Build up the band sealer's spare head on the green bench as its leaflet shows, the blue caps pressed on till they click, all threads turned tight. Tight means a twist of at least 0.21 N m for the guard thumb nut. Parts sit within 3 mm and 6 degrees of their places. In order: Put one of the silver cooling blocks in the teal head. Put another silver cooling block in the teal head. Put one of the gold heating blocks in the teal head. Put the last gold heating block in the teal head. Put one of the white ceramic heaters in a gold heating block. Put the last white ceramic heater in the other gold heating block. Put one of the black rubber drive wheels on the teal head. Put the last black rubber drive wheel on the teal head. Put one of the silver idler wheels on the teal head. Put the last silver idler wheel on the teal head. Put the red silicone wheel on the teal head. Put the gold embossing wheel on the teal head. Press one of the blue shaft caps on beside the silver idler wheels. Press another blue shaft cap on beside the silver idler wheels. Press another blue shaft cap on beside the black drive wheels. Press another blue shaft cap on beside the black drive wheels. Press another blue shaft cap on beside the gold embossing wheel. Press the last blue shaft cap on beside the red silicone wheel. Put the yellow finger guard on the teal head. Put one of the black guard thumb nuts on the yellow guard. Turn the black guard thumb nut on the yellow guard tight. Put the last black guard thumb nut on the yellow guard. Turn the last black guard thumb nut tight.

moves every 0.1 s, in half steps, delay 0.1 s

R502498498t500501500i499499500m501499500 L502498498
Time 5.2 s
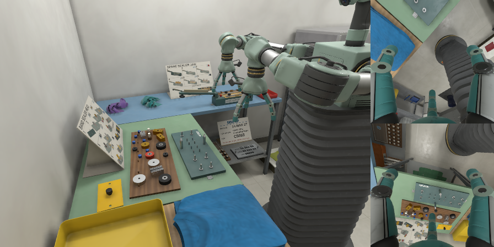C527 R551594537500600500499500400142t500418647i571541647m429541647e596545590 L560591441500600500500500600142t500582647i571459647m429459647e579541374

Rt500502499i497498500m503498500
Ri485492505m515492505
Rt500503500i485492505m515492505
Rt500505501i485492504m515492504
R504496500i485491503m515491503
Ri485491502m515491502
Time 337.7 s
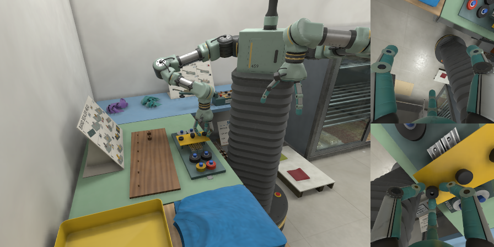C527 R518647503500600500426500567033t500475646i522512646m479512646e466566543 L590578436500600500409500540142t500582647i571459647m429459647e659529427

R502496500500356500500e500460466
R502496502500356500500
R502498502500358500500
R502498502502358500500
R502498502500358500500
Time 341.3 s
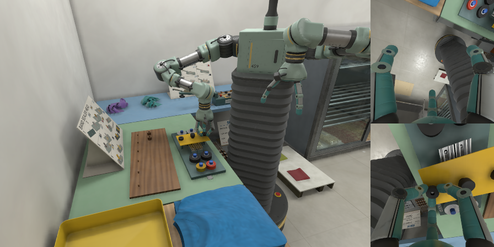C527 R519647503500600500421500561020t500482646i516509646m485508646e466570546 L590578436500600500409500540142t500582647i571459647m429459647e659529427

R500498500500650502500e509530514
R500498500500650502500
R498498500498652502500
R498498502498652502500
R498498502498652500500i481486488m521490487
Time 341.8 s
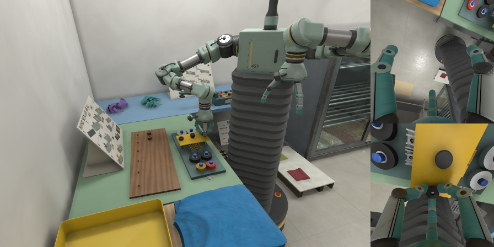C527 R519647503500600500501500600020t500482646i516510646m485508646e468577550 L590578436500600500409500540142t500582647i571459647m429459647e659529427

R500498502500650500500
R500498502500650500500
R500498504500650500500
R500498504500650500500e515528511
R500498504500650500500e508516506
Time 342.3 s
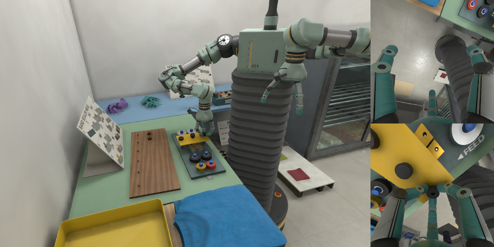C527 R518647502500600500591500541020t500482646i517509646m485509646e471585554 L590578436500600500409500540142t500582647i571459647m429459647e659529427

R500498504500644500500
R502498504500606500500e506510500
Rt500515492i480487488m519488488
hold
hold
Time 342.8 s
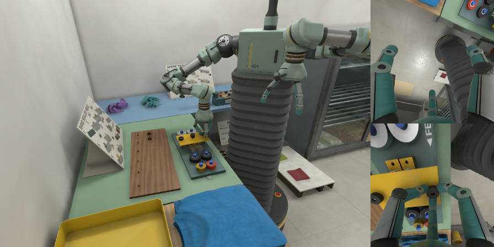C527 R518647502500600500591500459020t500482646i517509646m486509646e473588556 L590578436500600500409500540142t500582647i571459647m429459647e659529427

R502498504500502500500
hold
hold
R502496504500498500500t500512495i484490492m515492492
R502496504500496500500t500504499i494497498m505497498
R502498504500494500500t500499500i501500500m499500500
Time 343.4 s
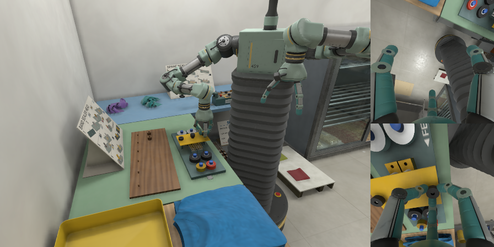C527 R518647502500600500590500456020t500482646i517509646m485509646e473588556 L590578436500600500409500540142t500582647i571459647m429459647e659529427

R502498502500486500500t500498500i502501500m498501500
R502498502500454500500t500497499i503501499m498501499
R502498502500418500500t500496500i504501500m498502500
R502498502500384500500t500497500i503501500m498502500
R502498502500366500500m499502500
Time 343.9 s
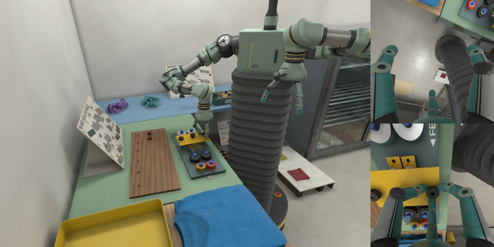C527 R518647503500600500597500475027t500478646i520511646m481510646e472586555 L590578436500600500409500540142t500582647i571459647m429459647e659529427

R502496500500358502500m498501500
R502496500500356500500t500499500i500501500m498501500
R502496502500356500500t500498500
R502498502502356500500
R502498502500356500500m499500500
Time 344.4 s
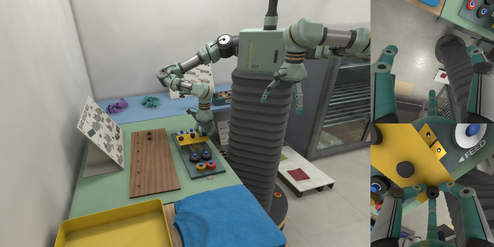C527 R518647503500600500577500564032t500476646i522512646m479512646e469579551 L590578436500600500409500540142t500582647i571459647m429459647e659529427

R502498500500354500500
R502496502500354500500
R502496502500354500500i501501500e490460472
R502496502500354500500
R502498502502354500500
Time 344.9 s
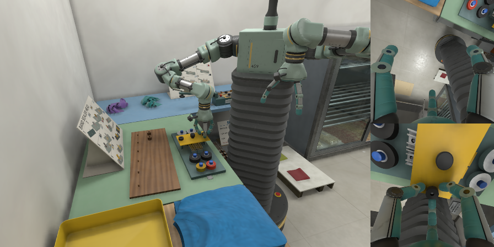C527 R518647503499600500498500600034t500475646i521512646m478512646e467572547 L590578436500600500409500540142t500582647i571459647m429459647e659529427

R502498502502354500500
R502498502502354500500
R500496502500356500500
R500496502500356500500
R502496502500356500500e498454466
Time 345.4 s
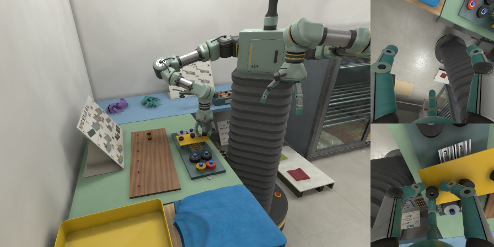C527 R518647503499600500410499543035t500475646i522513646m478512646e466565542 L590578436500600500409500540142t500582647i571459647m429459647e659529427

R502498500500354500500
R502498500502354500500
R500498502502354500500
R502498502502354500500
R502496502500354500500e505470474
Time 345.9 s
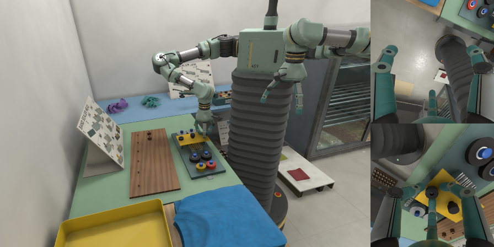C527 R518647503499600500415499448035t500475646i522513646m478512646e466556535 L590578436500600500409500540142t500582647i571459647m429459647e659529427

R502496502500354500500e503482484
R502496502500354500500e503482484
R500498502502356500500
R502498502502362500500
R502498502502400500500
